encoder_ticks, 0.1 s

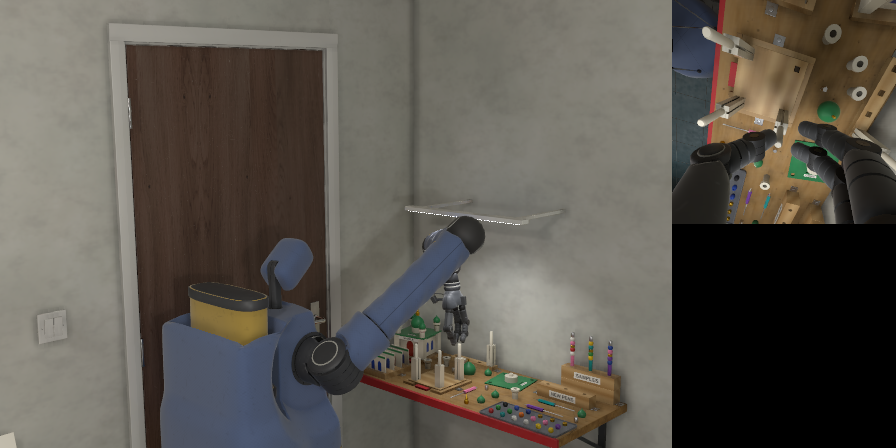R joints 131 18 -127 92 -75 36 144, 805 -127 163, -1 -12 -99, 98 18 -3, 22, tips 0 -21 176, 15 27 178, -15 20 177. Torso joints 463. Base. Camera -1581 -1869 1049, 71 69 -16, 70 -72 -1
3544,2253,606,3100,1197,2455,3685,22,0,-21,176,15,27,178,-15,20,177,463,0,0,2048

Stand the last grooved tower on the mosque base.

3554,2218,581,3061,1219,2469,3548,25,0,-24,176,15,24,178,-15,22,177,462,0,0,2048
